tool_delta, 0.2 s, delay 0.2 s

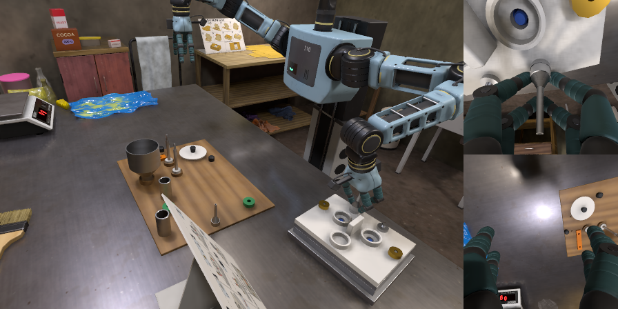R -172 243 1086, 0 100 0, 34 0 -94, 112, tips 19 -66 131, 19 66 131, -19 66 131, -19 -66 131. L 368 487 565, 33 94 11, -31 0 95, 17, tips 20 16 129, 19 -17 130, -19 -5 130, -19 4 130. Base. Camera 578, 2 53 85, 100 -4 0

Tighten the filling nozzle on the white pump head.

R499500501 L503501499496500488485t499472484i500543469m500538466r500462465 B500500500
